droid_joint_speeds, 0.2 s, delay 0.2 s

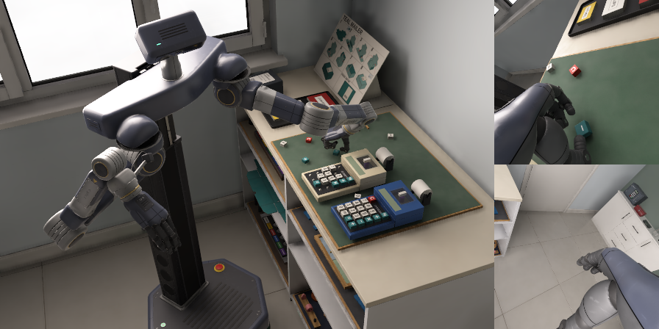R joints 104 69 -36 129 94 -109 15, 276 -364 320, 1 0 -100, 100 1 1, 96, tips 15 -12 123, 21 106 124, 4 106 125, -13 107 122, -28 104 102. L joints 14 79 112 63 -125 -81 119, 295 532 30, 0 0 -100, 99 13 0, 20, tips 16 -23 106, 17 -71 108, 6 -43 74, -10 -40 66, -21 -39 60. Torso joints 591. Base. Camera 1175 -1051 1406, -50 60 -62, 80 60 -7

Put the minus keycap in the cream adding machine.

[0.00, 0.00, 0.00, 0.00, 0.00, 0.00, 0.00, 0.00, 0.000, 0.000, 0.000, 0.000, 0.000, 0.000, 0.000, 0.000, 0.000, 0.000, 0.000, 0.000, 0.000, 0.000, 0.000, 0.02, -0.09, 0.01, -0.10, 0.05, 0.01, 0.07, 0.87, 0.000, -0.005, 0.000, 0.000, 0.005, 0.000, 0.000, 0.000, 0.000, 0.000, 0.000, 0.000, 0.000, 0.000, 0.000, 0.000, 0.000, 0.000, 0.00]
